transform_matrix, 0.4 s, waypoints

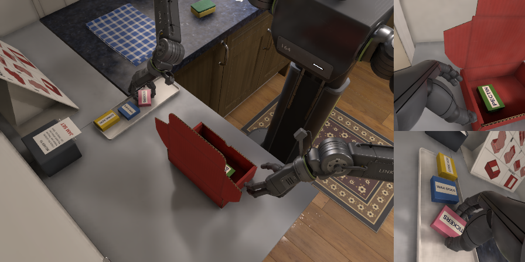R 487 -346 19, 0 0 -100, 78 -62 0, 39, tips 12 13 105, 20 64 106, 5 64 105, -8 34 55, -18 33 50. L 497 134 102, -1 -67 -74, -99 -9 10, 58, tips 12 -4 105, 20 -75 105, 5 -74 105, -8 -34 55, -18 -33 50. Base. Camera 886 275 841, -42 -39 -82, -70 71 2
right matrix: 0.623 0.782 0.000 0.487 0.782 -0.623 0.000 -0.346 0.000 0.000 -1.000 0.019; gripper: 0.039; thumb: 0.012 0.013 0.105; index: 0.020 0.064 0.106; middle: 0.005 0.064 0.105; ring: -0.008 0.034 0.055; little: -0.018 0.033 0.050
left matrix: 0.129 -0.991 -0.014 0.497 -0.737 -0.087 -0.670 0.134 0.663 0.097 -0.742 0.102; gripper: 0.058; thumb: 0.012 -0.004 0.105; index: 0.020 -0.075 0.105; middle: 0.005 -0.074 0.105; ring: -0.008 -0.034 0.055; little: -0.018 -0.033 0.050
base: 0.000 0.000 0.000

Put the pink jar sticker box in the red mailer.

right matrix: 0.623 0.782 0.001 0.483 0.782 -0.623 0.000 -0.344 0.001 0.001 -1.000 0.030; gripper: 0.022; thumb: 0.015 0.037 0.099; index: 0.019 0.051 0.102; middle: 0.004 0.052 0.102; ring: -0.008 0.034 0.052; little: -0.017 0.034 0.046
left matrix: 0.129 -0.992 -0.014 0.497 -0.736 -0.087 -0.671 0.134 0.664 0.097 -0.741 0.102; index: 0.020 -0.074 0.105
